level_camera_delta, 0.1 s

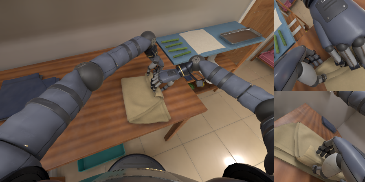R 115 528 377, -34 94 -6, -92 -34 -18, 33, tips 15 23 124, 21 71 126, 4 71 126, -12 72 121, -28 74 110. L 90 526 488, -30 95 -7, -92 -31 -25, 31, tips 15 -24 125, 21 -70 125, 4 -70 125, -13 -71 122, -27 -72 109. Base. Camera 577, 0 82 57, 100 0 0

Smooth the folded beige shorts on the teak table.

R500500500500500497505t500498500i500502500m500502500r500503500l500502500 L499499500501500498505t501502500i500498500m500498500r500498500l500498500
